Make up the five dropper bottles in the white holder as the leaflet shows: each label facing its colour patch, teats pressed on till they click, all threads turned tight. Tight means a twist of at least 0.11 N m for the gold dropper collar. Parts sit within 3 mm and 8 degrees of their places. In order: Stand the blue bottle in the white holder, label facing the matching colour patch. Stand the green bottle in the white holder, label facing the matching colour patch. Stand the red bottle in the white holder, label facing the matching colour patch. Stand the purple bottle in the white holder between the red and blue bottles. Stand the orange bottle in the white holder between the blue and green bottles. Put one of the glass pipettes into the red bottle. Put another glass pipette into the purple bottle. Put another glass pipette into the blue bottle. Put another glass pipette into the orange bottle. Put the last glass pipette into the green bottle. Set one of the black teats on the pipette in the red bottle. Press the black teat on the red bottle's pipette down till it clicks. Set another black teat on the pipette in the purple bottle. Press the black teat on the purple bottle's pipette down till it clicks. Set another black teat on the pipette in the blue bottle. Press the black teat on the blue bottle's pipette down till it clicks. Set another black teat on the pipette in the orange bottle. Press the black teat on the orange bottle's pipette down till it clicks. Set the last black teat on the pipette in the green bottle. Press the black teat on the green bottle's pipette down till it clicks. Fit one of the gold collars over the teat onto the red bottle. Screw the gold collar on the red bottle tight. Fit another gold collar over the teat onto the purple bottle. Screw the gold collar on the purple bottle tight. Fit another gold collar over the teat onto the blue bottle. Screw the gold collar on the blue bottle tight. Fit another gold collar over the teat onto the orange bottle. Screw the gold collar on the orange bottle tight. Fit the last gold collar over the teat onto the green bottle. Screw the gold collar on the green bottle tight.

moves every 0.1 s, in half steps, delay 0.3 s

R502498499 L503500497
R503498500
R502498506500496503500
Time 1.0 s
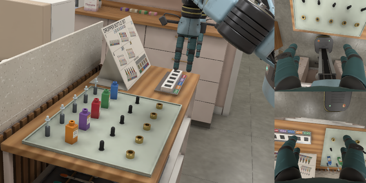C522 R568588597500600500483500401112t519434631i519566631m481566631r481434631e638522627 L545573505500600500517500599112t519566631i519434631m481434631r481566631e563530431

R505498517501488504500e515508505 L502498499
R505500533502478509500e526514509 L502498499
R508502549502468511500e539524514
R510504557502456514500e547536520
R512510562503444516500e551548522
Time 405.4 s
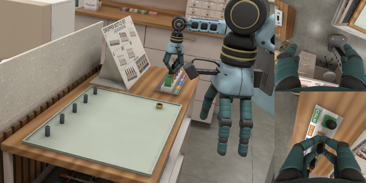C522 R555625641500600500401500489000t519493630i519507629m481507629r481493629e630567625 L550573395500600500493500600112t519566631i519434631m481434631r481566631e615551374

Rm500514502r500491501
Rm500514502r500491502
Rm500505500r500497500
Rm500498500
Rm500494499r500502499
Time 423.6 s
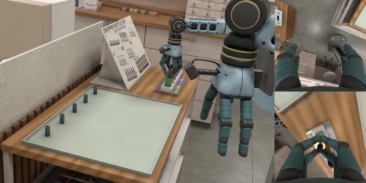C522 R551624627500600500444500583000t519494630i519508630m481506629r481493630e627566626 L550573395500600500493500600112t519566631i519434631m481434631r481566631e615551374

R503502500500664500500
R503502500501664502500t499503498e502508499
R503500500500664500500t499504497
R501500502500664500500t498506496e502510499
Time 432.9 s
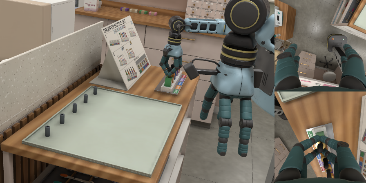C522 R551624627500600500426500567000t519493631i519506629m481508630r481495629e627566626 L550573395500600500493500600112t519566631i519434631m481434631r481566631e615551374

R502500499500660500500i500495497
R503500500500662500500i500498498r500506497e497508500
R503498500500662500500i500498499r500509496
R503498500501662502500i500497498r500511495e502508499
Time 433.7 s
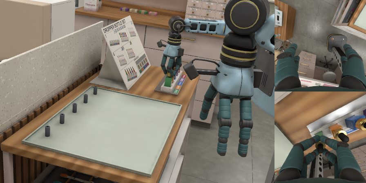C522 R551624627500600500582500557000t519493631i519506629m481508630r481496629e628567626 L550573395500600500493500600112t519566631i519434631m481434631r481566631e615552374

R503498500500662500500i500486493r500504498
R503498500500662500500t499504498i500490493r500506496e502508499
R503498500500660500500t499507497i500495496r500506497
R503500500500660500500t500505498i500500499r500508496e502508499
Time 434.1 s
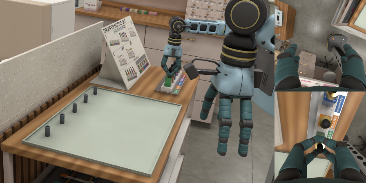C522 R551624627500600500596500472000t519493631i519499627m481508630r481495629e628568626 L550573395500600500493500600112t519566631i519434631m481434631r481566631e615552374

R500500500500660500500t500504498i500503501
R502498499500662500500i500503501r500504498e499510498
R502498499500662500500i500502502r500502499
R503500500500662500500t500504498i500502502
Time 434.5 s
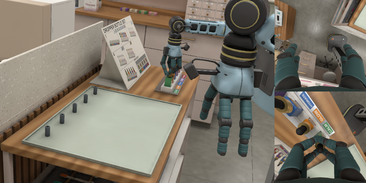C522 R551624627500600500538500408000t519493631i519500626m481508630r481496628e628569625 L550573395500600500493500600112t519566631i519434631m481434631r481566631e615551374

R503500500500660500500e502508499
R503500500500660500500
R503498500500658500500r500505498e499510498
R503498500500622500500i500502502r500507497
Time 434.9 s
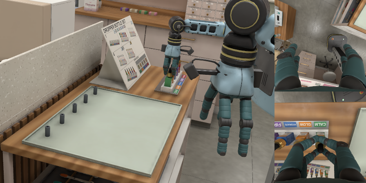C522 R551624627500600500452500412000t519491631i519502627m481508630r481495629e628570625 L550573395500600500493500600112t519566631i519434631m481434631r481566631e615551374

Ri500503503r500509496
R503500500500532500500t500505498i500503504
Rm500494497r500505498
Rm500490495r500503498
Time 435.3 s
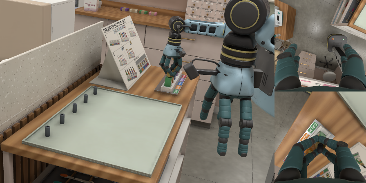C522 R551624627500600500406500465000t519491631i519502627m481508630r481496628e628571625 L550573395500600500493500600112t519566631i519434631m481434631r481566631e615551374

Ri500504503m500486493
Rm500484492r500502498
Rt500494500i500516505m500504499r500487503
R503500500501500502500i500517505m500510501r500486503
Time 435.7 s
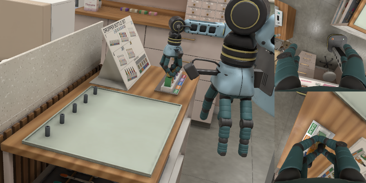C522 R551624627501600500405500470000t519491631i519502629m481505629r481497628e627571625 L550573395500600500493500600112t519566631i519434631m481434631r481566631e615551374

Rt500493500i500516504m500511501r500484504
Rt500496500i500514501m500512502r500492502
R502498499t500499500i500504499m500511502r500499500
Ri500497498m500505502r500504499
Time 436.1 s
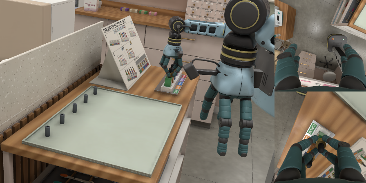C522 R551625627500600500405500470015t519485631i519517633m481509628r481484631e628571625 L550573395500600500493500600112t519566631i519434631m481434631r481566631e615551374

Ri500493498m500501502
Rm500498501
hold
hold
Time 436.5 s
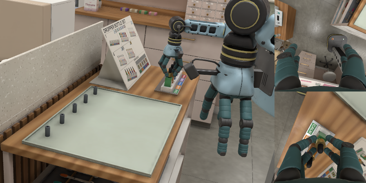C522 R551624627500600500405500470020t519484631i519520632m481518630r481483632e628571625 L550573395500600500493500600112t519566631i519434631m481434631r481566631e615551374

R503498500500450500500
R503498500500400500500e500498500
R503500500500362500500
R500500500500348500500e498496501
R502500499500342500500
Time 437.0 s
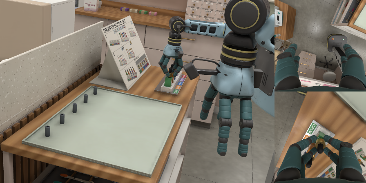C522 R551624627500600500409500458015t519484631i519516632m481516631r481484631e628570625 L550573395500600500493500600112t519566631i519434631m481434631r481566631e615551374

R502498499500340500500e498494501
R503498500500338500500e500498500
R503498500500338500500
R503500500500340500500e500498500
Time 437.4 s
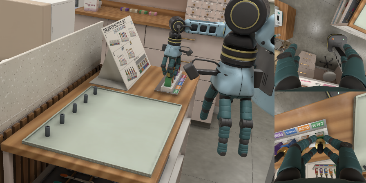C522 R551624627500600500470500405015t519484631i519516631m481516631r481485631e628569625 L550573395500600500493500600112t519566631i519434631m481434631r481566631e615552374

R503500500500340500500
R502500499500340500500e498496501
R502498499500338500500
R500498500500338500500e498496501
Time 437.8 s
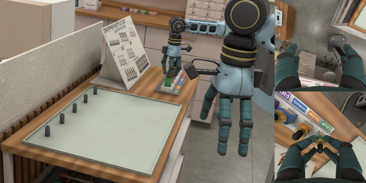C522 R551624627500600500556500417015t519484631i519516631m481516631r481485631e628569625 L550573395500600500493500600112t519566631i519434631m481434631r481566631e615551374

R503498500500338500500
R503498500500340500500e503496500
R503498500500340500500
R503498500498340501500e500498500
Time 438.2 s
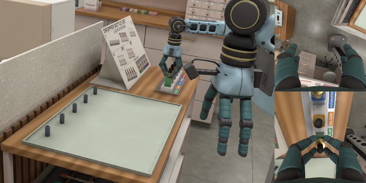C522 R551624627501600500600499492015t519484631i519516631m481516631r481485631e627568626 L550573395500600500493500600112t519566631i519434631m481434631r481566631e615551374

R503500500498340501500
R503500500498340501500e504502499
R502500499500338500500
R502498499501338502500
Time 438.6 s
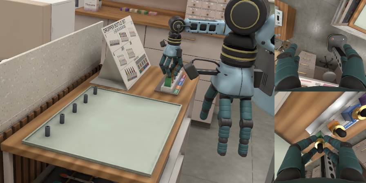C522 R551624627501600500568500573015t519484631i519516631m481516631r481485631e627567626 L550573395500600500493500600112t519566631i519434631m481434631r481566631e615552374

R502498499500338500500e503496500
R503498500500340500500
R503500500500340500500e500498500
R503500500500340500500
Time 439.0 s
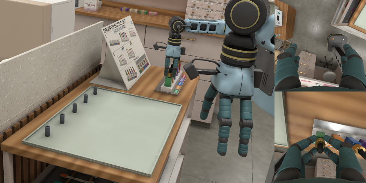C522 R551624627500600500486500599015t519484631i519516631m481516631r481485631e628566626 L550573395500600500493500600112t519566631i519434631m481434631r481566631e615551374

R503500500500348500500e500500500
R503498500500388500500
hold
hold
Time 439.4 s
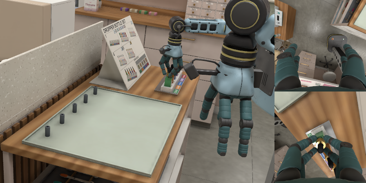C522 R551624627500600500420500560015t519484631i519516631m481516631r481485631e628565626 L550573395500600500493500600112t519566631i519434631m481434631r481566631e615551374

hold
hold
hold
hold
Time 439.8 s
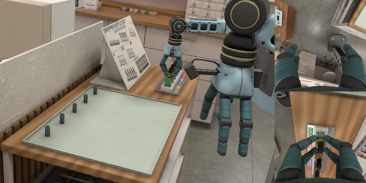C522 R551624627500600500401500516015t519484631i519516631m481516631r481485631e628565626 L550573395500600500493500600112t519566631i519434631m481434631r481566631e615552374

Rt500512498i500487496m500487497r500513497
hold
Rr500511497
Rt500505499i500493498m500492498r500506498
Rt499507498i500493498m500494498r500505498
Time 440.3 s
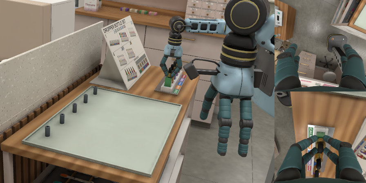C522 R551624627500600500401500515000t519492630i519509629m481509629r481492630e628565626 L550573395500600500493500600112t519566631i519434631m481434631r481566631e615552374

Rt499505498i500495498m500495498r500504498
R502500499500498500500t500503498m500496498
Rt500502499i500496498
Rt500502499
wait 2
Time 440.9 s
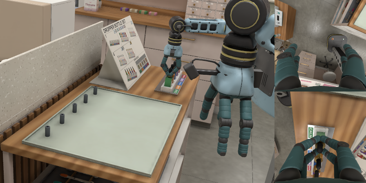C522 R551624627500600500401500515000t519494630i519507630m481507630r481493630e628565626 L550573395500600500493500600112t519566631i519434631m481434631r481566631e615552374

R501500502500550500500
R501500502500600500500e500502500
R503500500500638500500
R503500500500652500500m500494498e502510499
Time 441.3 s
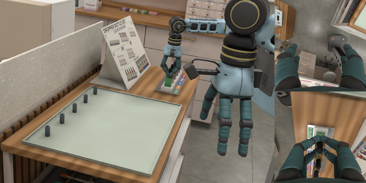C522 R551624627500600500401500515000t519494630i519507629m481507629r481493629e628565626 L550573395500600500493500600112t519566631i519434631m481434631r481566631e615552374

R503500500500658500500m500495498
R503500500500660500500
R503500500500662500500i500495498m500496498e504506499
R503500500501662502500
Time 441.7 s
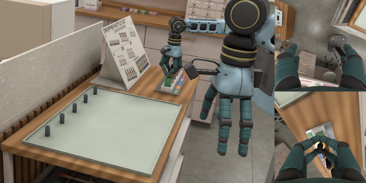C522 R551625627500600500437500577000t519494630i519507629m481507629r481494629e627566626 L550573395500600500493500600112t519566631i519434631m481434631r481566631e615551374

R503500500501662502500i500493497e502508499
R502500499501660502500i500495498
R502500499500660500500i500496499e497508500
R502500499500660500500i500497499
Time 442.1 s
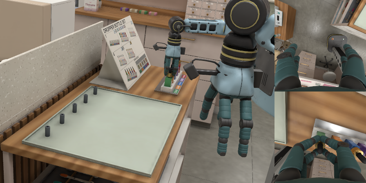C522 R551625627500600500510500599000t519494630i519506629m481507629r481494629e627566626 L550573395500600500493500600112t519566631i519434631m481434631r481566631e615551374

R503500500500662500500e502508499
R503500500500662500500
R503500500500662500500e502508499
R503500500500660500500
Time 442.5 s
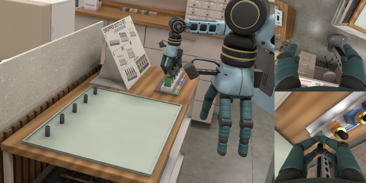C522 R551625627500600500589500545000t519493630i519506629m481507629r481494629e628567626 L550573395500600500493500600112t519566631i519434631m481434631r481566631e615551374

R503500500500660500500e502508499
R503500500500660500500
R502500499500662500500r500505498e497504500
R503500500500662500500e494506500
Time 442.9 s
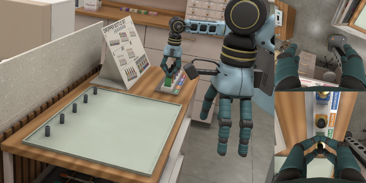C522 R551625627500600500591500458000t519493630i519506629m481507629r481494629e628568626 L550573395500600500493500600112t519566631i519434631m481434631r481566631e615551374

R503498500500662500500
R503498500500662500500r500504499e499508498
R503500500500662500500r500503499
R502500499500660500500e499510498
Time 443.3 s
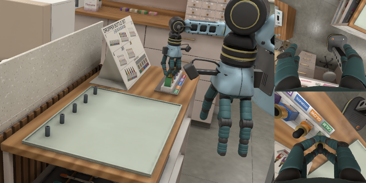C522 R551625627500600500524500403000t519493630i519506629m481507629r481494629e628569625 L550573395500600500493500600112t519566631i519434631m481434631r481566631e615552374

R503500500500660500500
R503498500500652500500e499510498
R503498500500612500500
hold
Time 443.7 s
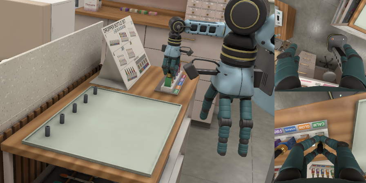C522 R551625627500600500439500421000t519493630i519506629m481507629r481494629e628570625 L550573395500600500493500600112t519566631i519434631m481434631r481566631e615551374

hold
hold
hold
hold
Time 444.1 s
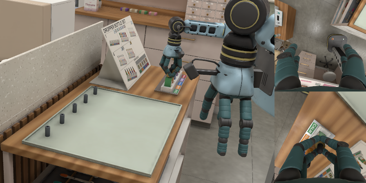C522 R551625627501600500405501468000t519493630i519506629m481507629r481494629e628571625 L550573395500600500493500600112t519566631i519434631m481434631r481566631e615551374

hold
Rm500508502r500491502
hold
Rm500510502r500489502
Rm500512501r500487501
